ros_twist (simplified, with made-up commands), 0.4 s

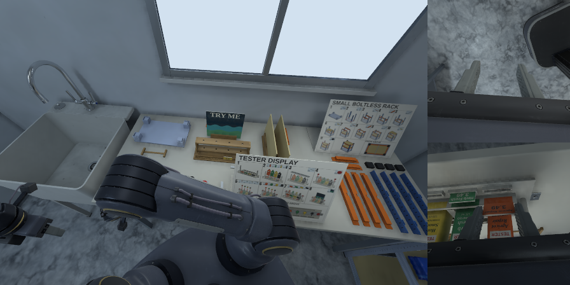R 406 129 77, 42 -26 -87, 52 86 0, 47. L 347 402 212, 0 0 -100, -50 -86 0, 55. Base. Head -25 52. Camera 40 -29 799, 56 -26 -79, -42 -91 0

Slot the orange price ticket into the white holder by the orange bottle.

right_twist: {linear: {x: -0.001, y: 0.001, z: -0.034}, angular: {x: 0.00, y: 0.00, z: 0.00}}
right_gripper: {position: 0.041}
left_twist: {linear: {x: 0.000, y: 0.000, z: 0.000}, angular: {x: 0.00, y: 0.00, z: 0.00}}
left_gripper: {position: 0.055}
cmd_vel: {linear: {x: 0.000, y: 0.000}, angular: {z: 0.000}}
head: {pan: 0.00, tilt: 0.00}
